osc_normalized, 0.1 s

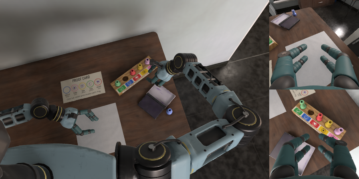R 472 -265 79, 15 52 -84, 97 -25 1, 23, tips 19 -19 131, 19 19 131, -19 19 131, -19 -19 131. L 261 10 80, -19 -74 -64, -97 26 0, 36, tips 18 26 131, 19 -26 131, -19 -26 131, -19 26 131. Base. Camera 62 -232 998, 36 5 -93, -3 -100 -7

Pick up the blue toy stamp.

[-0.142, -0.073, -0.001, 0.009, -0.003, -0.003, 0.59, 0.000, 0.000, 0.000, 0.000, 0.000, 0.000, 0.000, 0.000, 0.000, 0.000, -0.009, 0.001, 0.000, 0.000, 0.000, 0.000, 0.000, 0.000, 0.37, 0.000, 0.000, 0.000, 0.000, 0.000, 0.000, 0.000, 0.000, 0.000, 0.000, 0.000, 0.000, 0.000, 0.000, 0.000]
